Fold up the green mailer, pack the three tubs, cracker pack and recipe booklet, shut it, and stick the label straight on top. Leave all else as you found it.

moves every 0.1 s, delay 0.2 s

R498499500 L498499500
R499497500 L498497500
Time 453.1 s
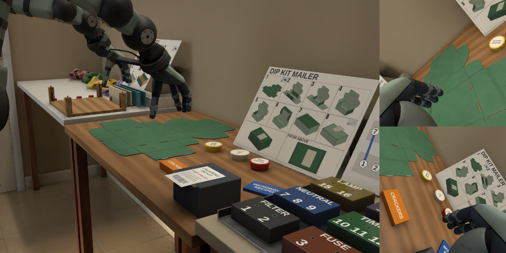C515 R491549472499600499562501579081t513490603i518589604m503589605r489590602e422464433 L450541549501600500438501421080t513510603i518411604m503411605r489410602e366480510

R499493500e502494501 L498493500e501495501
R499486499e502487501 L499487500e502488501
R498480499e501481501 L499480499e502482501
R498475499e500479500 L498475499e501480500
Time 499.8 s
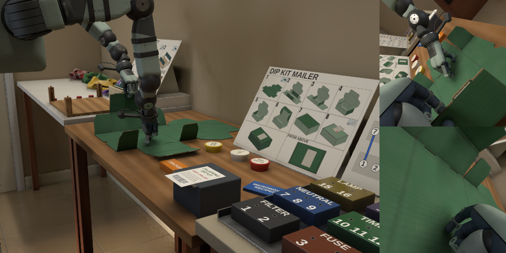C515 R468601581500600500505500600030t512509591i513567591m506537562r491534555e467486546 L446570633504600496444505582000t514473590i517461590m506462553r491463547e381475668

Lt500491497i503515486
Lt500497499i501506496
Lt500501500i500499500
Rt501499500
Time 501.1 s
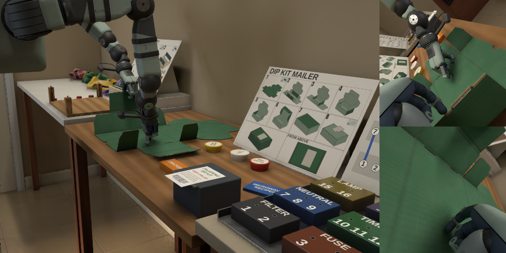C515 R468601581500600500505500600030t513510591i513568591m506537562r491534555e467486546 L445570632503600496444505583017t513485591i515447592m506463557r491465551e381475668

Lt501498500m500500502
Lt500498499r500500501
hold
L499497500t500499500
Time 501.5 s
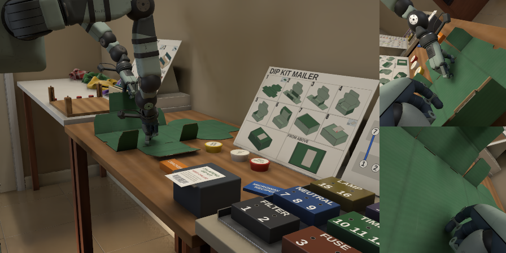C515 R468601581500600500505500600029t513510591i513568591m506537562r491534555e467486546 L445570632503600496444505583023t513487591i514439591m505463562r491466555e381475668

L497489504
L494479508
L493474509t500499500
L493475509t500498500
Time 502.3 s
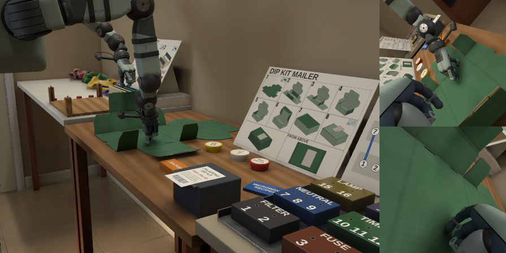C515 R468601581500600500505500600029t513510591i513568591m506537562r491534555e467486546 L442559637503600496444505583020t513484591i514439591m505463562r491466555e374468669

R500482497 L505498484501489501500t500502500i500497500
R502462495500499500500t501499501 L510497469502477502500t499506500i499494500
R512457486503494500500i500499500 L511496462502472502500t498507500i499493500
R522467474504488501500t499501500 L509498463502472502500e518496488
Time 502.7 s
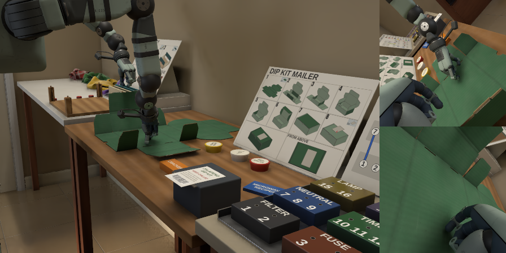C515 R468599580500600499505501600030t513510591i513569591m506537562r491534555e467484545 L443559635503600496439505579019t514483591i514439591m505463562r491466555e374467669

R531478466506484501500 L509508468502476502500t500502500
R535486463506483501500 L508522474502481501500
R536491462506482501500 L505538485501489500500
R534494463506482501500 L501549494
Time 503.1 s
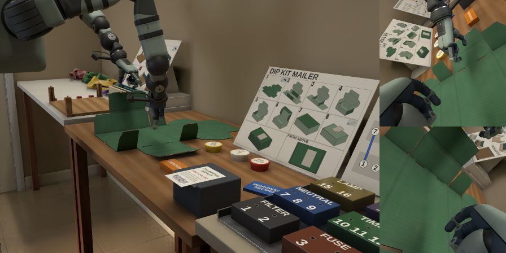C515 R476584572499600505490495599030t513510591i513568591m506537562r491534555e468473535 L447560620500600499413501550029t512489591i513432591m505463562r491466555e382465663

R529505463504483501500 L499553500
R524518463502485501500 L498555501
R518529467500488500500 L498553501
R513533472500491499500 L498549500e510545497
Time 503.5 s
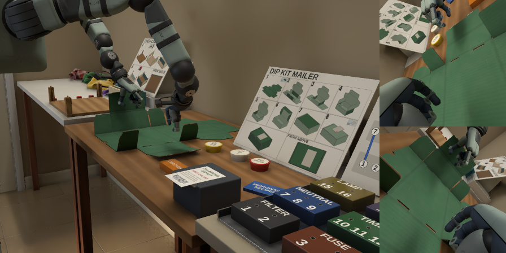C515 R491583556495599513465486593029t513510591i513568591m506537562r491534555e472482520 L449579616500600500409500541029t513489591i513432591m505463562r491466555e392478661

R506531485500495499500 L498538500
R500525496 L498524500
R498514502 L498512501
hold
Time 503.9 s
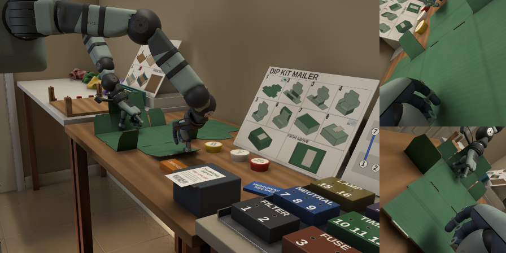C515 R497596545493599512453486587029t513510591i513568591m506537562r491534555e473503511 L449599616500600500409500541029t513489591i513432591m505463562r491466555e396495660

Lt500501500
R500500501
hold
hold
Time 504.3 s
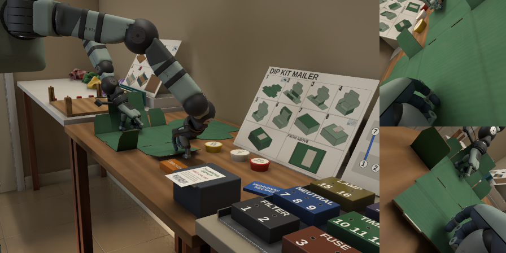C515 R496599545494599512453486587029t513510591i513568591m506537562r491534555e473507511 L449600616501600500409501541028t513489590i513431591m505463562r491466555e397497659

Li500500501
R500499502 Lt500502501
Li500500502
hold
hold
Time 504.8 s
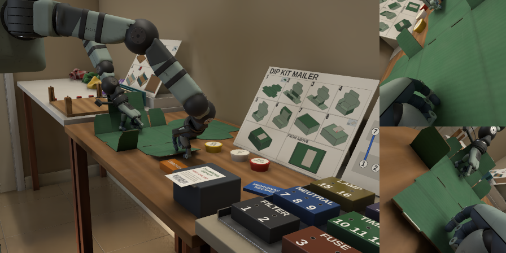C515 R497600545494599512453486587029t513510591i513568591m506537562r491534555e473507511 L449600616501600500409501541028t513489591i513432591m505463562r491466555e397496659

hold
R495500508
R491500515
R489496517501500501500
R489492516
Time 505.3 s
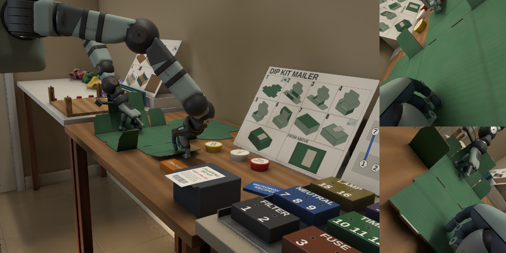C515 R496600547494599512453486587029t513510591i513568591m506537562r491534555e473507512 L450600616501600500409501541029t513490591i513433591m505463562r491466555e397496659

R492485512503499502500 Lt499500500
R494480510504499502500 Li499498501
R494477509504500502500
R494477509504500502500
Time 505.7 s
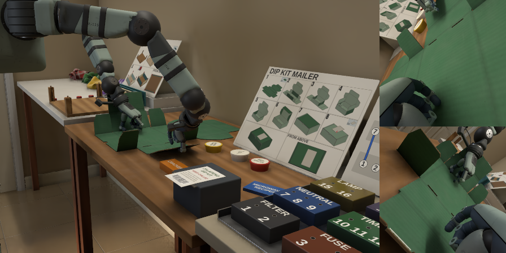C515 R492596553492598516453482586030t513510591i513568591m506537562r491534555e473502516 L450600616501600500409501541029t513490591i513433591m505463562r491466555e397496659

R494477509505500503500t500501499
R494478509505500503500 Li500498501
R494479510505500503500 Li500498501
R493481510505500503500
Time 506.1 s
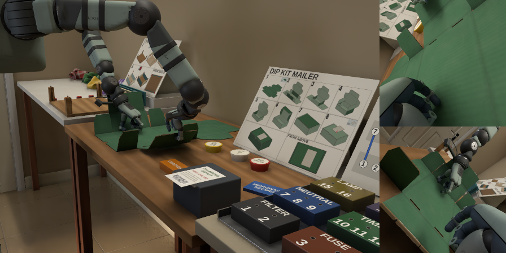C515 R490586556488597522454475585030t513510591i513568591m506537562r491534555e474495515 L449600616501600500409501541029t513489591i513432591m505463562r491466555e397496659

R495488507 Li500497501
R498495504
hold
Lt500501500
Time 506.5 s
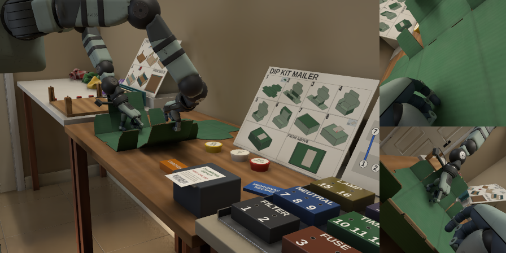C515 R488580560486595527455469584029t513511590i513568591m506537562r491534555e474491515 L449600616501600500409501541029t513489591i513432591m505463562r491466555e397496659

Ri500498500
R500500499i500495500
R501500497i501495500 Lt500501500i499497502
R502501496i501495500
R502501496i501495500
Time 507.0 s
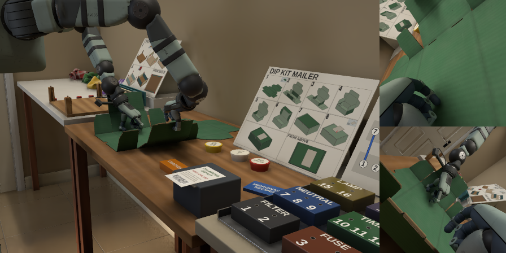C515 R488580559485595527455469584028t513511590i513565591m506537562r491534555e474491515 L449600616501600500409501541028t513489590i513432591m505463562r491466555e397496659

R502501497i500495500
R502500497i500495500
R502501496i500495500
R502501496i500495500
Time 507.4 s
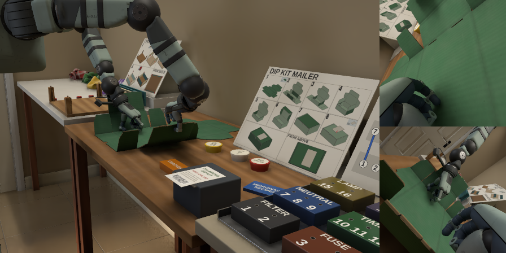C515 R489580558485595527454469583025t513511590i514559591m506537562r491534555e474493513 L449600616501600500409501541029t513489590i513432591m505463562r491466555e397497659

R502501497i500495500
R502500497i500495500
Ri500495500
Ri500495500 Lt500502500
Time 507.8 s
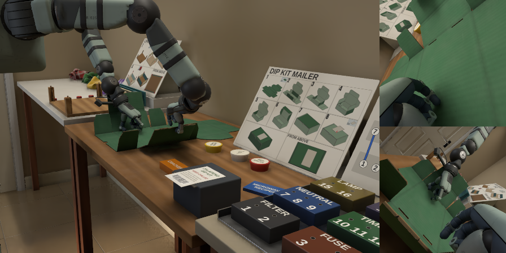C515 R490581556485595527455469584022t513511590i515553592m506537562r491534555e474494512 L449600616501600500409501541029t513489590i513432591m505463562r491466555e397497659

Ri501495500
Ri501495500
Ri501495500
Ri500499500 Li499496502
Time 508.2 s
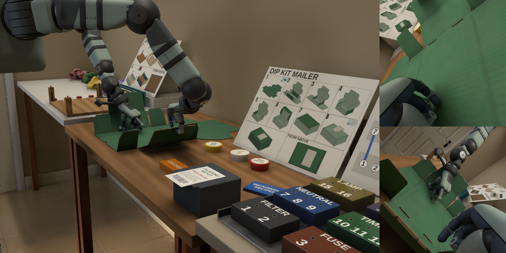C515 R491581555485595527455469584019t513511590i515548592m506537562r491534555e474495511 L449600616501600500409501541029t513489590i513432591m505463562r491466555e397497659

Rt500506499i500497497m500500499r500500499
Rt501512498i502492493m500500497r500500498 Lt501501500
Rt502518496i503487490
Rt502516496i503489492m500500497r500500498
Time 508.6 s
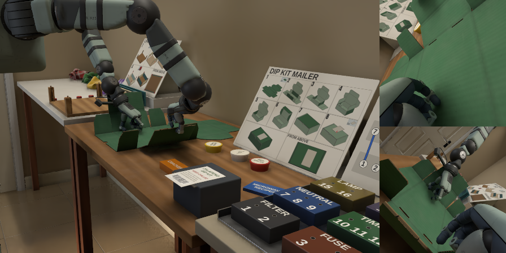C515 R491581555485595527455469584014t513513590i516544590m506537562r491534555e474494511 L449600616501600500409501541029t513490590i513432591m505463562r491466555e397497659

Rt502514496i502488494m500500497r500500498
Rt502516494i502489495r500500498
Rt502516493i502488494m500500497r500500498 Li499495502
Rt503517491i503488491r500500498
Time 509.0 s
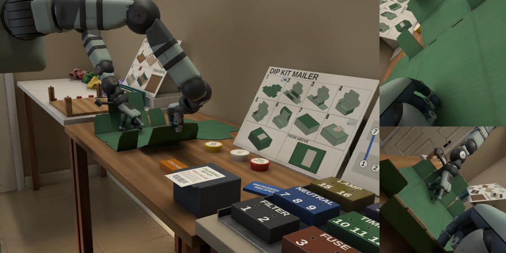C515 R491581555485595527455469584000t514524590i518536586m506537558r491534552e474494511 L449600616501600500409501541029t513489590i513432591m505463562r491466555e397497659

Rt503517489i503487489m500500498r500500498
Rm500500498r500500498
Re501500493
Rm500501498r500501498e500497486 Lt501502501
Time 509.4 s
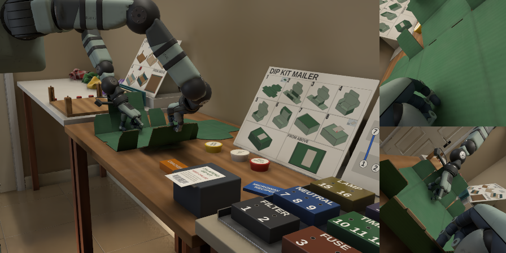C515 R491581555485595527455469583000t514525592i517536588m506537555r491534550e474494511 L449600616501600500409501541029t513489590i513432591m505463562r491466555e397497659

R500500501e498496486
Re497496486
Re497497485
Rt502516489r500501499e497498486
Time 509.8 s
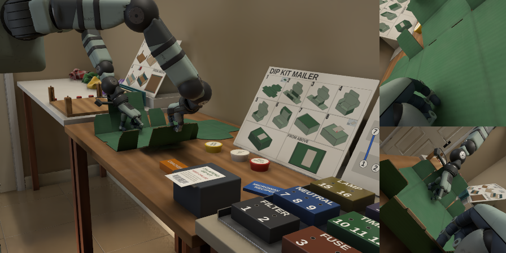C515 R491581555485595528454469583000t514525592i517536589m506538553r491535548e473493507 L449600616501600500409501541029t513489591i513432591m505463562r491466555e397497659

R498496505498500499500e498492492 Lt500502500
R492488519492500496500e499471511
R485480531486500493500e498452531 Li499495502
R481478537483500490500
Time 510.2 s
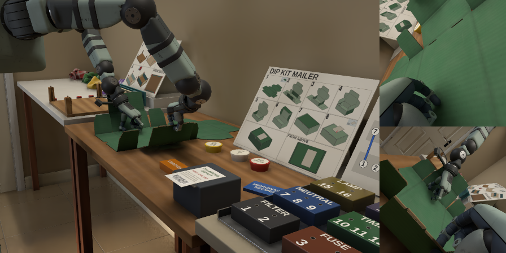C515 R490580556486596526454471584000t514525592i517536589m506538553r491536547e472491501 L450600616501600500409501541029t513490591i513432591m505463562r491466555e397497659

R479482537482500490500i503486486
R478487537481500490500
R477492538481500490500
R476499540482500490500
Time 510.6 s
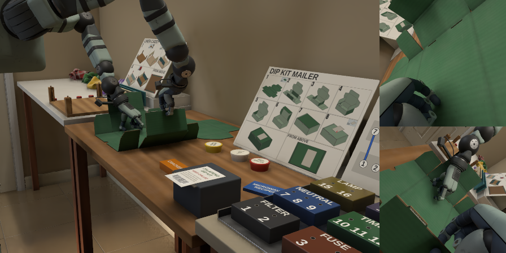C515 R483572570499600501452498588000t513525592i517537590m506538553r491536547e470471516 L450600616501600500409501541029t513490591i513432592m505463562r491466555e397497659

R476505539484500491500
R477511539485500491500 Li499495501
R479517536485500492500t502514491i504484483
R480523533486500493500 Lt501502500
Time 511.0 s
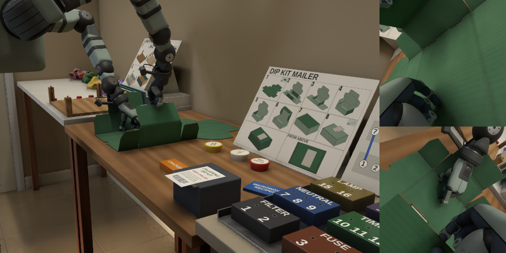C515 R474571584514596475454528584000t514526591i517539591m506538553r491536547e460460540 L450600616501600500409501541029t513489591i513431592m505463562r491466555e397497659

R483527530486500493500t502513493
R486529524487500493500e482531538 Li500497501
R492522514493500496500e494525519
R505498493504500503500t502512494i505481481e514499485
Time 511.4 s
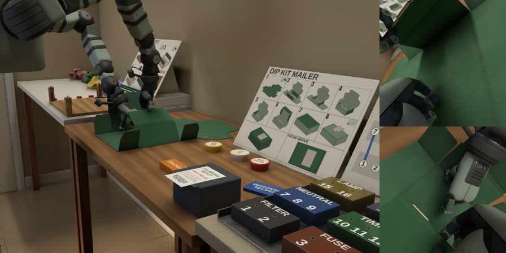C515 R466579597525586455459551576000t514527590i516541591m506538553r491536547e450466562 L449600616501600500409501541029t513488591i513430591m505463562r491466555e397497659

R518477474514500508500 Lt500504500
R524472463519500510500 Li499499501
R526478459519500511500
R527485457520500512500t501511495 Lt500504500
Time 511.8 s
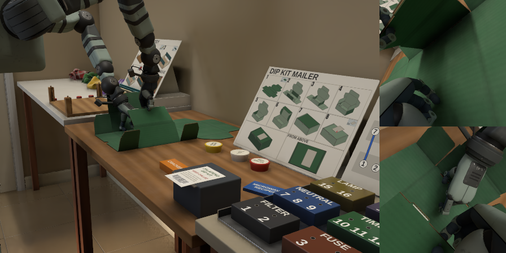C515 R468576594521590462457543579000t514527589i517540590m506538553r491536547e452466559 L449600616501600500409501541028t513488590i513430591m505463562r491466555e397497659

R527491457521500513500 Li499499502
R526498458521500513500
R522503464519500511500 Lt500504500
R513504479511500506500
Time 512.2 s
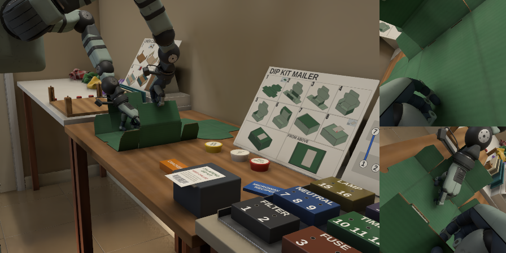C515 R478569578505599491453511587000t514526590i517539590m506538553r491536547e464462531 L450600616501600500409501541029t513490591i513432591m505463562r491466555e397497659

R504503493504500503500i505483481
R499502501 Li499497501
Lt501501500
Rt500511496i504485485
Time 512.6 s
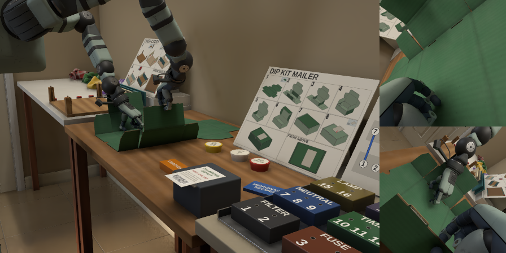C515 R483569571498600504452495588000t514526590i517538590m506538553r491536547e469468516 L450600615501600500409501541030t513491591i513433592m505463562r491466555e397497659

Rt500505498i502493494
Rt500499500i500500501
Ri500501500 Lt501501500i499497501
R499502501500500500500
Rt500499500i500501500
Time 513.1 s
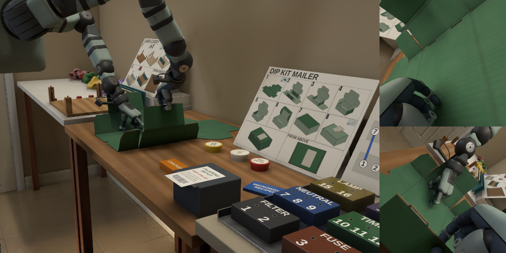C515 R482569571497600504452495588000t514526590i517538590m506538553r491536547e469468516 L450600616501600500409501541030t513490591i513432591m505463562r491466555e397497659

Rt500497500i499502501
Rt500493501i499507502m500499502r500499502
Rt499491500i498514501m500499505r500499504
R500500500t499491500i498516500m500499506r500499504
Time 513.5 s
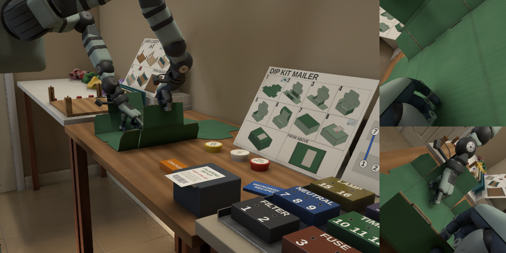C515 R482570571497600505452495588003t514523590i516540590m506538553r491536547e469469516 L450600616501600500409501541029t513490591i513431591m505463562r491466555e397497659

Rt499492500i498515500m499500505r500499505
Rt500496500m499500505r500499504
Rt500499500r500499504
Rt501502500 Li499498501
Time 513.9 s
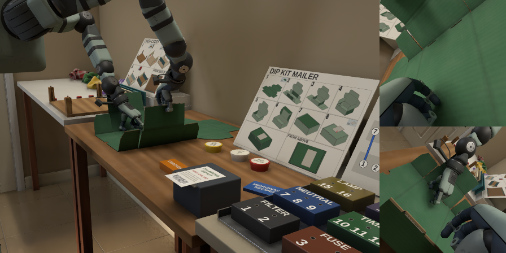C515 R482570571497600505452495588022t513513591i514558591m505537559r491535552e469469516 L450600616501600500409501541029t513490591i513431591m505463562r491466555e397497659

Rt500503500
Lt501501500
hold
R501491497
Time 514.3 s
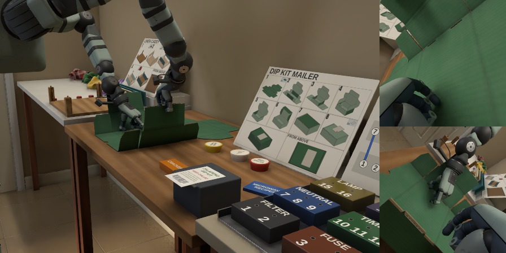C515 R482570571497600505452495588022t513514591i514560591m505537562r491534555e469469516 L450600616501600500409501541029t513490591i513431591m505463562r491466555e397497659

R504481492
R506475489 Li500499502
R506474489t500501500
R504482493t500502500
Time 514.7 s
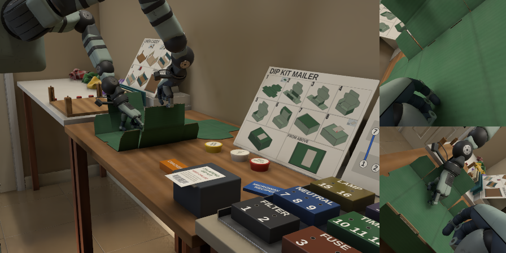C515 R484565569498600505452495588021t513515591i514560591m505537562r491534555e468466514 L450600616501600500409501541029t513489590i513431591m505463562r491466555e397496659

Rt501503500
hold
hold
hold
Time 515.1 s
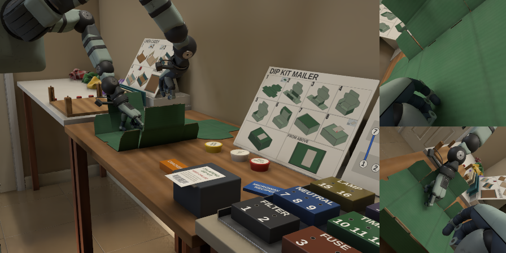C515 R485559566498600505452495588019t514517591i514560591m505537562r491534555e465461510 L450600616501600500409501541029t513490591i513431591m505463562r491466555e397497659

Li499499501
R501497502500503500500t499497500i499503500 L496500501t502504502i499497502
R506490506500511500500t498493500i499507500 L496480501i499496502
R509487509501520500500t499490501i499510501 L498458501t500503502i499497502
R509491510501528499500 L499445500500500500500t498500500i500499500e489458505
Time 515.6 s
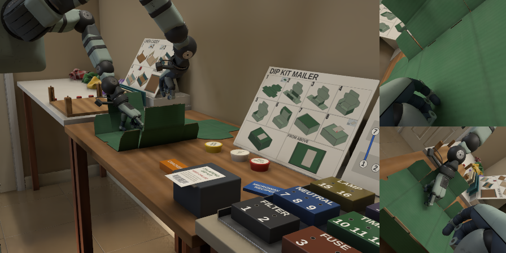C515 R486559567497600505454495589018t514518591i514561591m505537562r491534555e465461510 L449600616501600500409501541031t513490591i513430592m505463562r491466555e397496659

R509496509501533499500e498499489 L498445499i500501499
R511499511502535500500 L498446499
R513501512502535500500 L497452496501502499500
R514501513501535500500 L495461487505506497500i500501500
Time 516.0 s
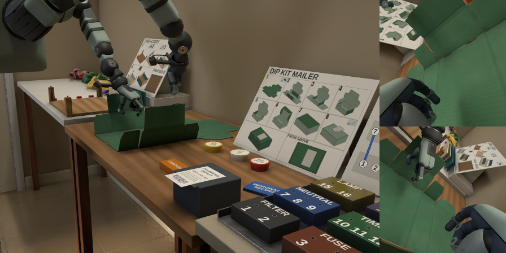C515 R490555571500600506490494599033t513509592i513570592m505537562r491534555e463458506 L449580616500600500409500541034t513493592i512428593m505463562r491466555e392480661

R513501513501535499500 L491474478509511494500
R511502513501535499500 L487487469512517491500
R510503512501536500500 L485496462514520490500
R509505511501536500500 L486501461515520489500
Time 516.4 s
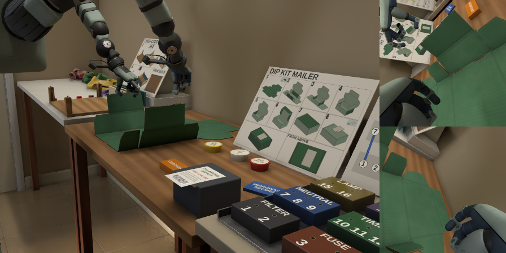C515 R497556576503600507540493591033t513508592i513571592m505537562r491534555e463458508 L447564611505600507413501549033t512493592i512429593m505463562r491466555e389466658

R508506511501535500500 L490504460514518489500
R506507510502535501500 L495507456511513491500e532507458
R505507509502535501500 L500510452509508492500e534510449
R504509507501536502500 L505513450507505493500e532515444
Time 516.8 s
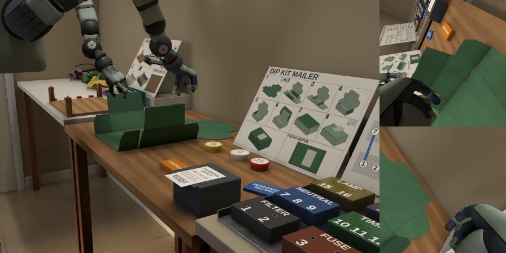C515 R501558581506600505580492559033t513508592i513571592m505537562r491534555e462456522 L443563595525594523430501571033t512493592i512430593m505463562r491466555e398463646

R503510506501536502500 L508515450506504493500e528527452
R502510506502536502500 L509515450505504493500e524540465
R501511507501536502500 L508515450505504493500e520549471
R501512507501536502500 L508515451505504493500e516555473
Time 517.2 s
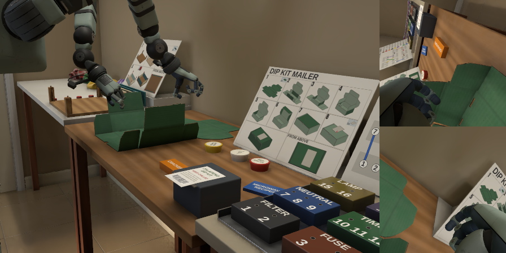C515 R504562584506600503599494511033t513508592i513571592m505537562r491534555e461461540 L445569575537588530437500578033t512492592i512430593m505463562r491466555e411469624

R501512506501536502500 L506513458505503494500e510550477
R502512504501535502500 L503506478e504527489
R501512505501535502500 L500501494
R501513505501535502500e481544536 L498500500500500499500
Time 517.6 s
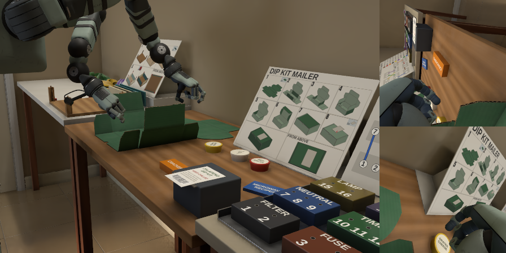C515 R505567586505600502591497460033t513508592i513571592m505537562r491534555e458472555 L449575554546582534441500581033t512492592i512430593m505463562r491466555e418491612

R500510505501529502500e477539532
R499504505501516501500
hold
hold
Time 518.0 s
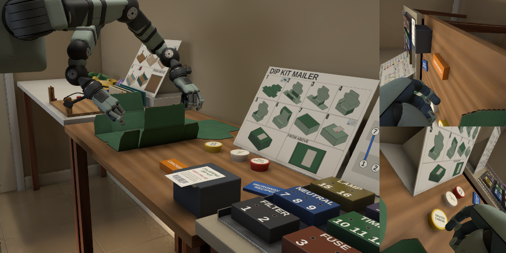C515 R506573588503600502562500421033t513508592i513571592m505537562r491534555e451488569 L449575553548581535441500581033t512492592i512430593m505463562r491466555e418493611

hold
hold
hold
R498499498
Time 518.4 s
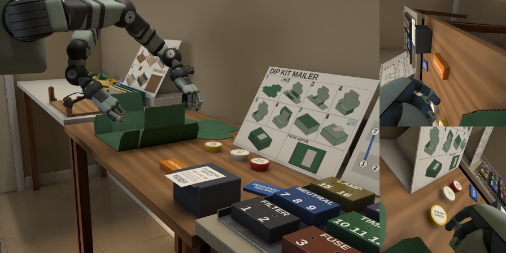C515 R506573589502600502558500419033t513508592i513571592m505537562r491534555e450490570 L449575553548581535442500581033t512492592i512430593m505463562r491466555e418493611

L498500501
hold
hold
hold
